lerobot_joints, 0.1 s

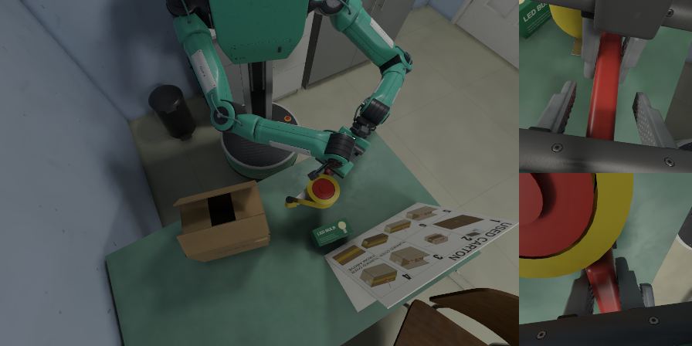R joints 68 -12 -62 55 -116 98 109, 617 189 885, -13 16 -98, -76 -65 0, 22. L joints 28 51 -32 116 -112 58 -10, 591 215 887, 48 -57 -67, -77 -64 0, 60. Torso joints 598. Base. Camera 944 -89 1658, -41 3 -91, 13 99 -3
{"right_j1.pos": 68.5, "right_j2.pos": -12.5, "right_j3.pos": -61.6, "right_j4.pos": 55.0, "right_j5.pos": -115.7, "right_j6.pos": 98.3, "right_j7.pos": 109.5, "right_grip.pos": 20, "left_j1.pos": 28.2, "left_j2.pos": 51.4, "left_j3.pos": -32.0, "left_j4.pos": 115.7, "left_j5.pos": -112.2, "left_j6.pos": 58.0, "left_j7.pos": -10.1, "left_grip.pos": 55, "t1.pos": 597.6, "forward.pos": 0.0, "left.pos": 0.0, "turn_left.pos": 0.0}

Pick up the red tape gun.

{"right_j1.pos": 68.6, "right_j2.pos": -12.4, "right_j3.pos": -61.8, "right_j4.pos": 55.3, "right_j5.pos": -116.0, "right_j6.pos": 98.4, "right_j7.pos": 109.7, "right_grip.pos": 0, "left_j1.pos": 28.2, "left_j2.pos": 51.6, "left_j3.pos": -31.9, "left_j4.pos": 115.8, "left_j5.pos": -112.0, "left_j6.pos": 58.1, "left_j7.pos": -10.1, "left_grip.pos": 18, "t1.pos": 597.7, "forward.pos": 0.0, "left.pos": 0.1, "turn_left.pos": 0.0}
